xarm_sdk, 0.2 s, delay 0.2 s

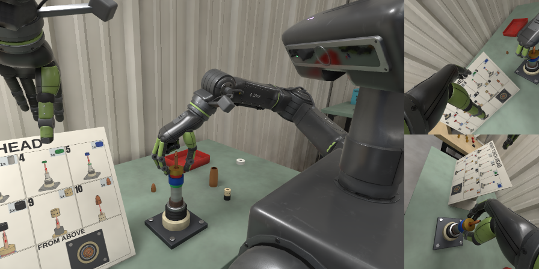R 397 3 172, 0 0 -100, 46 89 0, 34, tips 17 21 124, 24 70 126, 5 70 125, -10 42 56, -22 42 51. L 411 245 318, 2 0 -100, -94 34 -1, 96, tips 15 12 123, 21 -106 124, 4 -106 125, -13 -107 122, -28 -104 102. Base. Camera -25 335 429, 68 -67 -30, -70 -72 3
right.set_servo_cartesian([396.6, 2.8, 172.5, -180.0, -0.1, 152.4])
right.set_gripper_position(300)
right.move_thumb(16.6, 21.1, 124.4)
right.move_index(23.7, 69.6, 125.5)
right.move_middle(4.9, 70.4, 125.3)
right.move_ring(-9.8, 42.0, 55.9)
right.move_little(-21.8, 41.6, 50.6)
left.set_servo_cartesian([411.0, 245.1, 317.9, -179.2, 0.4, -109.6])
left.set_gripper_position(850)
left.move_thumb(15.0, 12.0, 123.1)
left.move_index(21.1, -105.7, 124.2)
left.move_middle(4.0, -106.2, 125.3)
left.move_ring(-12.6, -106.9, 121.5)
left.move_little(-28.1, -104.4, 102.2)
base.move(0.0, 0.0, 0.0)

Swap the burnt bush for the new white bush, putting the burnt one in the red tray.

right.set_servo_cartesian([398.1, 6.1, 172.7, -180.3, -0.1, 120.2])
right.set_gripper_position(671)
right.move_thumb(15.5, 1.1, 124.5)
right.move_index(23.7, 92.4, 125.5)
right.move_middle(5.9, 92.2, 125.2)
right.move_ring(-9.8, 40.7, 64.5)
right.move_little(-21.4, 39.9, 56.4)
left.set_servo_cartesian([410.7, 245.0, 318.1, -179.1, 0.4, -109.6])
base.move(-0.1, 0.0, 0.0)
